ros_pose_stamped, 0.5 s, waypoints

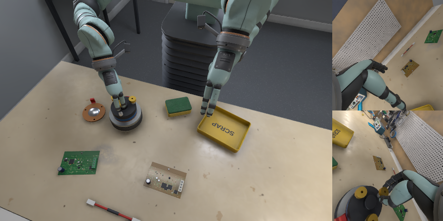R 560 -140 887, 0 0 -100, 80 60 0, 17, tips 12 24 104, 18 55 105, 3 53 104. L 548 120 1010, 0 0 -100, -100 0 0, 81, tips 13 10 103, 18 -89 104, 3 -90 105. Base. Camera 851 103 1353, -54 -17 -82, -32 95 2
right_pose: {position: {x: 0.5600, y: -0.1403, z: 0.8869}, orientation: {x: 0.445, y: 0.895, z: 0.000, w: 0.000}}
right_gripper: {position: 0.0173}
right_thumb: {thumb_x: 0.0118, thumb_y: 0.0238, thumb_z: 0.1043}
right_index: {index_x: 0.0185, index_y: 0.0545, index_z: 0.1055}
right_middle: {middle_x: 0.0030, middle_y: 0.0528, middle_z: 0.1040}
left_pose: {position: {x: 0.5480, y: 0.1199, z: 1.0105}, orientation: {x: 0.707, y: -0.707, z: -0.001, w: 0.001}}
left_gripper: {position: 0.0806}
left_thumb: {thumb_x: 0.0127, thumb_y: 0.0103, thumb_z: 0.1033}
left_index: {index_x: 0.0178, index_y: -0.0890, index_z: 0.1043}
left_middle: {middle_x: 0.0034, middle_y: -0.0895, middle_z: 0.1052}
base: {forward: 0.0000, left: 0.0000, turn_left: 0.000}

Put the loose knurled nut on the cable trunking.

right_pose: {position: {x: 0.4497, y: -0.1280, z: 0.8797}, orientation: {x: 0.464, y: 0.886, z: -0.001, w: -0.001}}
right_gripper: {position: 0.0016}
right_thumb: {thumb_x: 0.0158, thumb_y: 0.0438, thumb_z: 0.0973}
right_index: {index_x: 0.0170, index_y: 0.0391, index_z: 0.1000}
right_middle: {middle_x: 0.0040, middle_y: 0.0493, middle_z: 0.1030}
left_pose: {position: {x: 0.5474, y: 0.1196, z: 1.0108}, orientation: {x: 0.707, y: -0.707, z: -0.001, w: 0.001}}
base: {forward: 0.0002, left: 0.0001, turn_left: 0.000}
